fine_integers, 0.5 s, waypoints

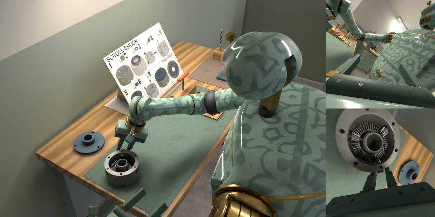R 536 -136 49, 36 17 -92, 81 43 40, 25. L 300 109 175, -41 -89 21, -75 46 47, 110. Base. Camera 51 568 897, 32 -72 -62, -92 -39 -2
53594,-13632,4861,14895,24550,4936,2471,30042,10921,17480,10051,-9372,5298,11000,0,0,0

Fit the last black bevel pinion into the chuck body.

54117,-14955,4974,15046,24505,5003,2471,30038,10922,17484,10055,-9375,5297,11000,-2,-11,0
